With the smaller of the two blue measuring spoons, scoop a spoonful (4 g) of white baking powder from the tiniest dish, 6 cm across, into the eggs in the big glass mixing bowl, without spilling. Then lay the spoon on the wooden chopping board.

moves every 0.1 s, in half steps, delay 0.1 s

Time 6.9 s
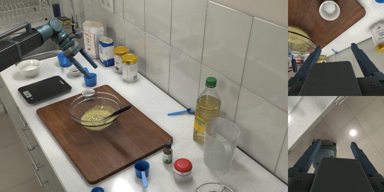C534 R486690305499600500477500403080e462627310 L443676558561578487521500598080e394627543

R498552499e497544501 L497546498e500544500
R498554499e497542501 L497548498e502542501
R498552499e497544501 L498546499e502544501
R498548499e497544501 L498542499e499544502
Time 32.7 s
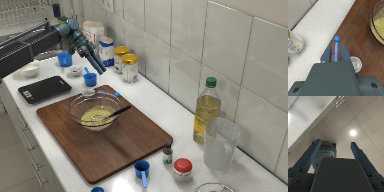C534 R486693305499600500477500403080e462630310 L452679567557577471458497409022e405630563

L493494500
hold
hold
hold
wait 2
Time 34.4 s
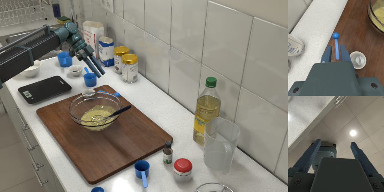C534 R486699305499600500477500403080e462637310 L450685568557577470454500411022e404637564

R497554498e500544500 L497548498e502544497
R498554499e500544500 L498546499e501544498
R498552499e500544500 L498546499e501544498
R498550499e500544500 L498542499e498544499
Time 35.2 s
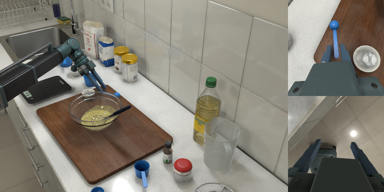C534 R486718305499600500477500403080e462655310 L450703568557576470454500411022e404655564

L498496499
L498498499
R498500499 L498500499
R497504498 L498502499
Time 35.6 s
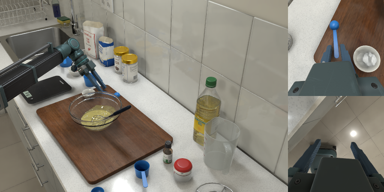C534 R486718305499600500477500403080e462655310 L450703568557577470454500411022e404655564

R498506499 L498504499
R498506499 L498504499
R498506499 L497504498
R498506499 L497506498
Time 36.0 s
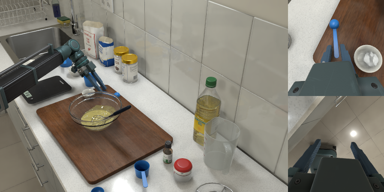C534 R486720305499600500477500403080e462657310 L450705568557576470454500411022e404657564

R498506499 L498506499
R498496499e500498500 L498496499e501498498
hold
hold
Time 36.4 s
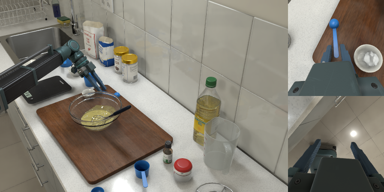C534 R486720305499600500477500403080e462657310 L450705568557576470454500411022e404657564

hold
hold
L498496499500500500497
hold
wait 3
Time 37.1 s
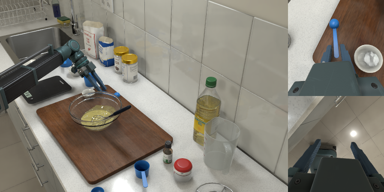C534 R486720305499600500477500403080e462657310 L450705568557576470454500411019e404657564

L497496498500500500497
hold
L498496499500500500497
hold
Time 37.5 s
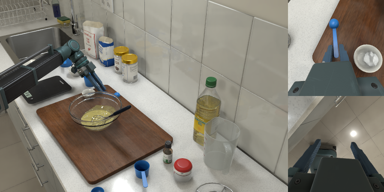C534 R486720305499600500477500403080e462657310 L450705568557576470454500411013e404657564

L498496499500500500497
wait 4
L498492499501500496500
L498484499498500492500
L499476494490498489500
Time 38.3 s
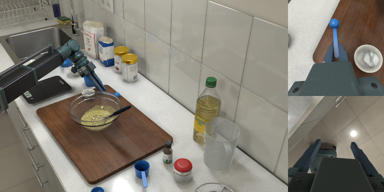C534 R486720305499600500477500403080e462657310 L450704568559575470454500411013e403657564

L504468491484496487500
L510460485478492486500
L516456479470488487500
L521456475463482495500
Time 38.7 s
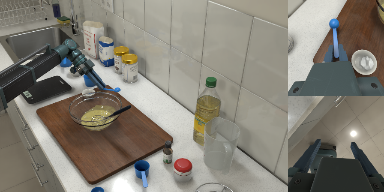C534 R486720305499600500477500403080e462657310 L452698565567565463458492410013e401657566

L525458473457478500500
L529460467447474508500
L531460463438472514500
L534464463434470521500
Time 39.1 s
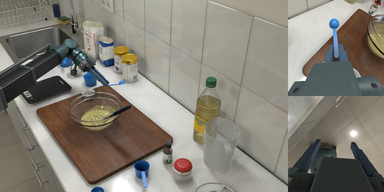C534 R486720305499600500477500403080e462657310 L458691560572554456472464411013e402657565

L534468463435470527500
L534474460434472531500
L535476458432472534500
L536478456431472539500
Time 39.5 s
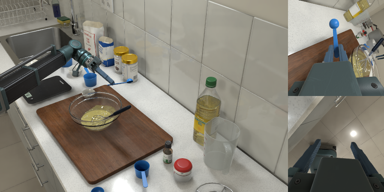C534 R486720305499600500477500403080e462657310 L465685552573544448502422437013e408657562

L537480455429472542500
L533482457429474547500
L532484459430474548500
L527488463435474548500
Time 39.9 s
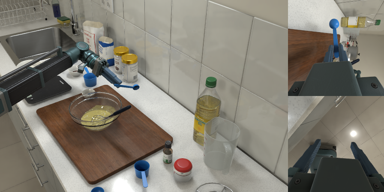C534 R486720305499600500477500403080e462657310 L474681543571539441539409487013e416657558

L522492467439476549500
L517494470440476551500
L516494472440476551500
L512494474443476551500
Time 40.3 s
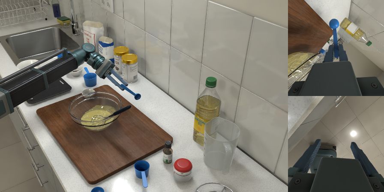C534 R486720305499600500477500403080e462657310 L479680535568537437568436536013e423657554

L510496478449478548500
L507496483460482539500
L502496489472486527500
L498496496486492515500
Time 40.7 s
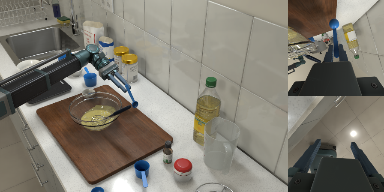C534 R486720305499600500477500403080e462657310 L482680531566537434574484565013e427657551

L497496498495498504500
hold
hold
L493498503496498507500
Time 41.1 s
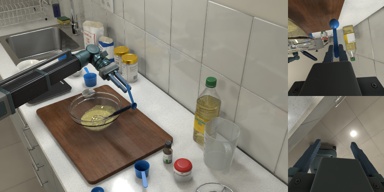C534 R486720305499600500477500403080e462657310 L482680530566537434573490567013e427657551

L489502510492494512500
L485504516494494513500
L478506519496496509500
L476508522500498507500
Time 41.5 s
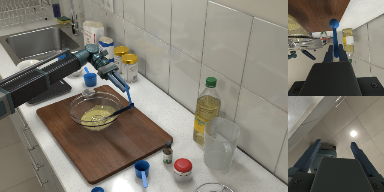C534 R486720305499600500477500403080e462657310 L479682534565539435571500570013e425657554

L473508523504500505500
L474506521505500503500
L476504518503500502500
L479502517
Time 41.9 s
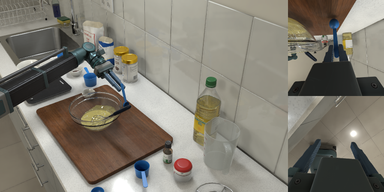C534 R486720305499600500477500403080e462657310 L474684538564543436571500571013e421657557

L478502519502500501500
L477504521503500502500
L477504521503500502500
L474508521504500505500
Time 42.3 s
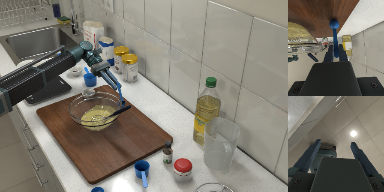C534 R486720305499600500477500403080e462657310 L470685543563545437571500571013e418657561

L473512523506500506500
L473516523507500507500
L473518523509500508500
L476522522511500509500
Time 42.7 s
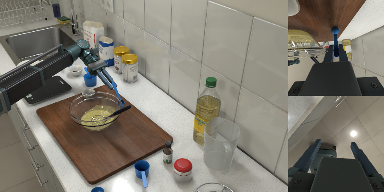C534 R486720305499600500477500403080e462657310 L464689549561551439571500571013e414657565

L478524519512500510500
R498498499 L478526519511500512500
L479528517513500513500
L483530515513500513497
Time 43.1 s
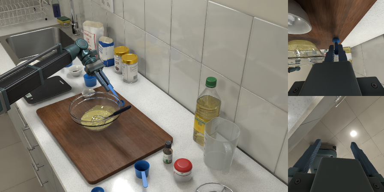C534 R486720305499600500477500403080e462657310 L460695553556561444571500571010e413657567

L485528512513500513500
L487522508512500510500
L493510503
hold
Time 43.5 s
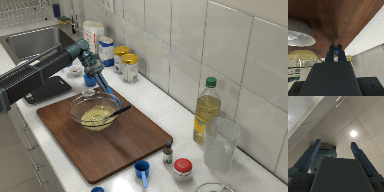C534 R486720305499600500477500403080e462657310 L458700555551569449571500571004e414657566

L498496499500500500497
hold
hold
hold
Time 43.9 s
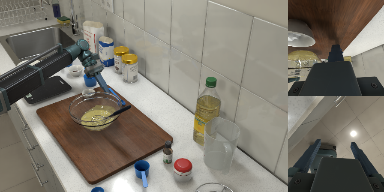C534 R486720305499600500477500403080e462657310 L458700555551569449571500571000e414657566

hold
hold
L494502501503500502500
L489510505506500506500
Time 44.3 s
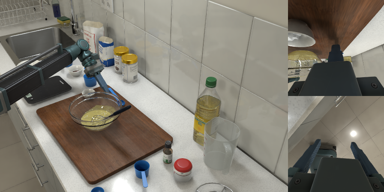C534 R486720305499600500477500403080e462657310 L458701556551569449571500571000e414657566

L488512507507500507500
L486514510509500508500
L484512513507500507500
L484506513504500505500
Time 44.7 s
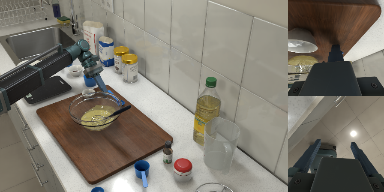C534 R486720305499600500477500403080e462657310 L455704558547575453571500571000e414657566

L484502513
L486498510
L489496505
hold
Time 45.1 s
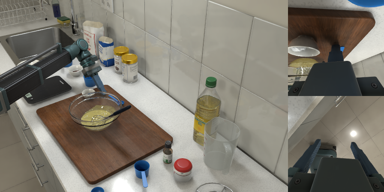C534 R486720305499600500477500403080e462657310 L452705561546576454571500571000e412657568

hold
hold
L506492502499504497528
L514488504496510495500
L519486503494514494500
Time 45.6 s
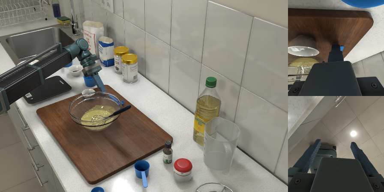C534 R486720305499600500477500403080e462657310 L454704561546574451573500568000e414657570

L523486498496516495500
L525490488498516496500
L525494480498514499500
L521500475502510501500
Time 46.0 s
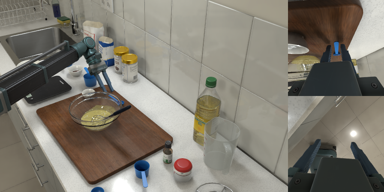C534 R486720305499600500477500403080e462657310 L460702559541572444581500559028e422657573

L516506475505506503500
L511508476507502504500
L508506481507500504500
L505504489
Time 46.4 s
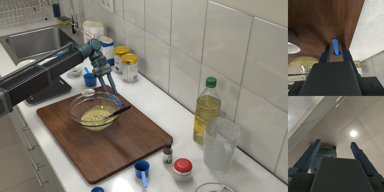C534 R486720305499600500477500403080e462657310 L463704555538575446582500557028e426657568

L501500496503500502500
L499498497
hold
hold
L498498499500500500472
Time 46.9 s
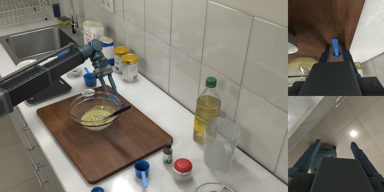C534 R486720305499600500477500403080e462657310 L463705554537576447582500557028e427657566

hold
hold
hold
hold
hold
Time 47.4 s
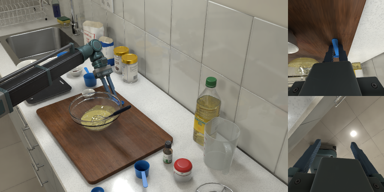C534 R486720305499600500477500403080e462657310 L463705554537576447582500557012e427657566

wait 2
R498494499 L501494498
R498484499e500486500 L501482498e499486497
R498468499e500470500 L498466499e498470499
R498452499e500460500 L496452499e497460501
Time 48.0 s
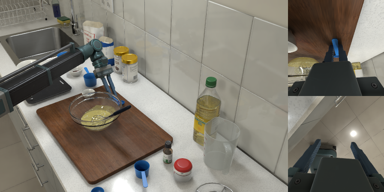C534 R486718305499600500477500403080e462654310 L464703554537576447582500557011e427654566

R498442499e500456500 L497442498e495456504
R498440499e500456500 L497440498e495456504
R498442499e500456500 L498444499e496456502
R497440498e500458500 L498444499e499458502
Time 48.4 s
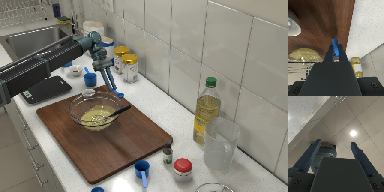C534 R486708305499600500477500403080e462644310 L464692554538575446582500557011e427644567

R497440498e500458500 L498444499e497458501
R498440499e500456500 L497446498e497456501
R498444499e500456500 L497450498e499456497
R498456499e500458500 L498460499e502458494
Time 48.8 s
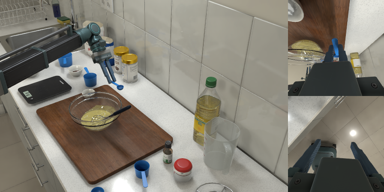C534 R486698305499600500477500403080e462634310 L464682554538575446582500557011e427634567

R497472498e500476500 L498476499e503476495
hold
hold
hold
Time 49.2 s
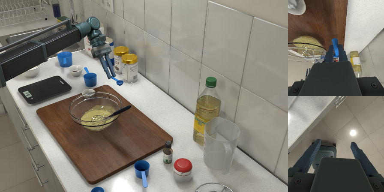C534 R486693305499600500477500403080e462630310 L464679554537576447582500557011e427630566

R498498499
L497496498501500498500
L498502499508502496500
L502510501517502492500
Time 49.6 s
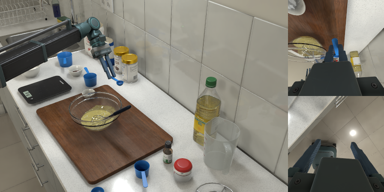C534 R486693305499600500477500403080e462630310 L464679554537577449583498556011e427630565

L505516503529504488500
L504520505543508485500
L502522508554512483500
L498516513561514483500
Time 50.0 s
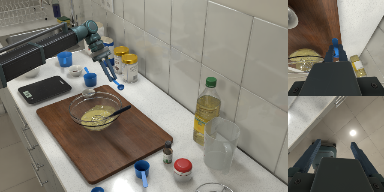C534 R486693305499600500477500403080e462630310 L465684556544585471584473547011e424630553

L491508518566518486500
L483500518568520492500
L475492517567522496500
L468484515567524501500
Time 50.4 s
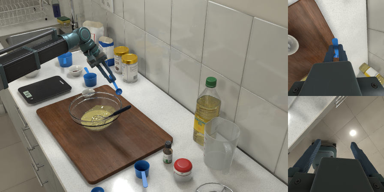C534 R486693305499600500477500403080e462630310 L462685560549587507586451513011e417630535

L461478512566526505500
L454474508564528511500
L446472503563530517500
L436470499560528522500
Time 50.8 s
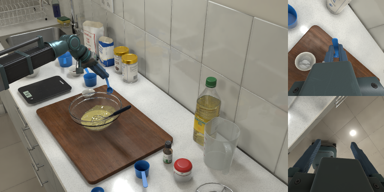C534 R486693305499600500477500403080e462630310 L454681562548581534588458476011e410630523

L436474496552526527500
L437478494543524529500
L448482495532518524500
L460484495524512518500
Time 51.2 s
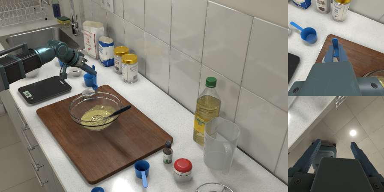C534 R486693305499600500477500403080e462630310 L441677561542573554585490448011e401630509

L476490496514506512500
L489494498505502503500
hold
L498498499500500500500
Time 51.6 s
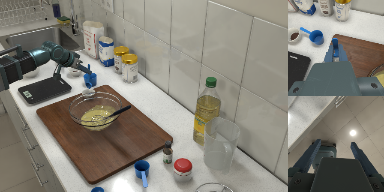C534 R486693305499600500477500403080e462630310 L437675561539571559583500444011e397630505

hold
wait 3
R497500501 L498498499
R497502501 L498500499
R498502499 L498502499
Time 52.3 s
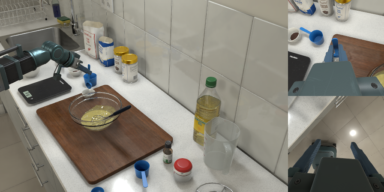C534 R486694305499600500477500403080e462631310 L437675561539571559583500444011e397631505

R498502499 L498502499
R498502499 L498502499
R498504499 L497502501
R498504499 L497504501
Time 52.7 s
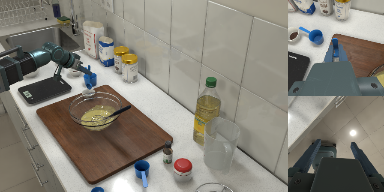C534 R486695305499600500477500403080e462632310 L437677561539571559583500444011e397632505

R498506499 L497504498
R498506499 L497506498
R497506498 L498506499
R497506498 L498506499
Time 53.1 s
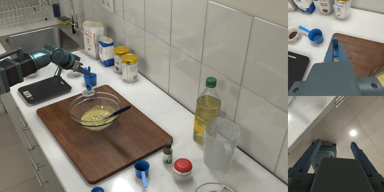C534 R486696305499600500477500403080e462634310 L437678561539571559583500444011e397634505

R497506501 L498506499
R497508501 L498506499
R498508499 L497508501
R498508499 L497508501
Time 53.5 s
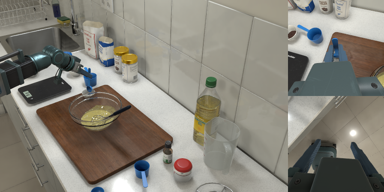C534 R486699305499600500477500403080e462636310 L437680561539571559583500444011e397636505

R498508499 L498508499
R498508499 L498506499
R498508499 L498506499
R498508499 L497506498
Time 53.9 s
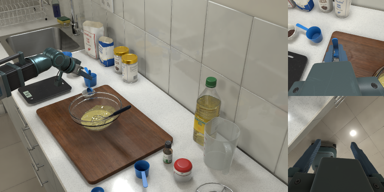C534 R486701305499600500477500403080e462638310 L437683561539571559583500444011e397638505

R498508499 L497508498
R498506499 L497506501
R497506501 L497506501
R497506501 L498506499
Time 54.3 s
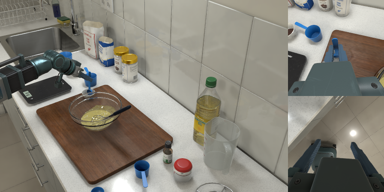C534 R486703305499600500477500403080e462640310 L437685561539571559583500444011e397640505

R498506499 L498506499
R498504499 L498504499
R498496499 L498496499
hold
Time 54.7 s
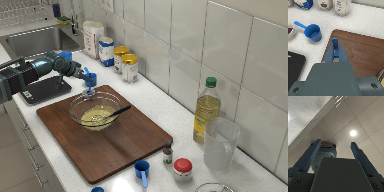C534 R486704305499600500477500403080e462641310 L437686561540570559583500444011e397641504

hold
hold
hold
hold
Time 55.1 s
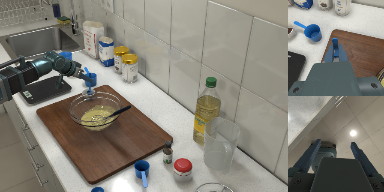C534 R486704305499600500477500403080e462641310 L437686561539571559583500444011e397641505

hold
L499498497
L502496494
L502496489
